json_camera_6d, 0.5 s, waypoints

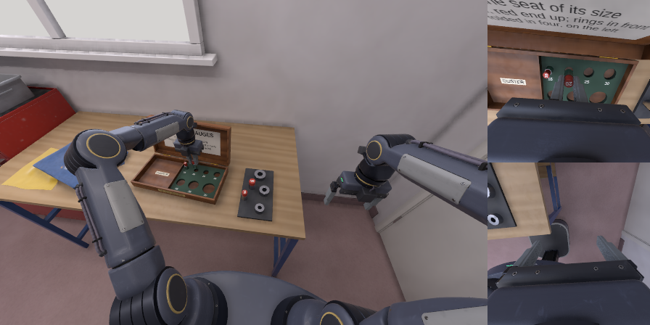R 320 125 551, 0 68 73, 99 10 -10, 110. L -232 -4 824, 0 68 73, 97 18 -16, 17. Base. Head 8 47. Camera 1480, 0 -68 -73
{"right": {"position": [0.320, 0.125, 0.551], "rotation": [0.140, -0.724, 0.676, 0.990, 0.102, -0.096], "gripper": 0.110}, "left": {"position": [-0.232, -0.004, 0.824], "rotation": [0.241, -0.710, 0.662, 0.970, 0.179, -0.161], "gripper": 0.017}, "base": [0.000, 0.000, 0.000], "head": [0.140, 0.819]}

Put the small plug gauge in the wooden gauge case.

{"right": {"position": [0.320, 0.125, 0.551], "rotation": [0.140, -0.724, 0.675, 0.990, 0.102, -0.097], "gripper": 0.110}, "left": {"position": [-0.232, 0.005, 0.833], "rotation": [0.241, -0.710, 0.661, 0.971, 0.180, -0.161], "gripper": 0.000}, "base": [0.000, 0.000, 0.000], "head": [0.141, 0.819]}
